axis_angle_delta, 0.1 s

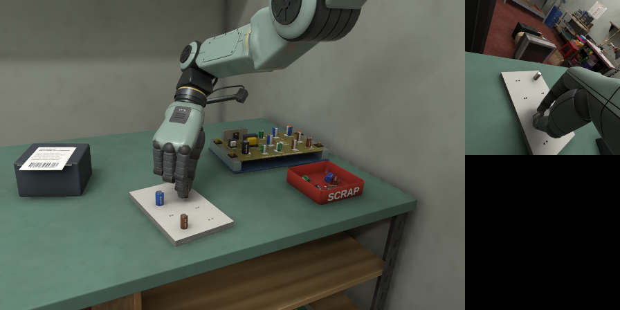R 541 176 816, -3 2 -100, -78 62 4, 0, tips 20 44 149, 22 70 150, 8 53 86, -13 49 77. Camera -141 365 1177, 85 -36 -38, -37 -93 5

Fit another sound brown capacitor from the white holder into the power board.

position: 0.0 0.0 1.8; rotation: 0.02 -0.01 -1.00 1.0; thumb: 0.1 1.3 -0.4; index: 0.2 -1.2 -0.4; middle: 0.0 0.0 -0.4; ring: 0.0 0.0 -0.3
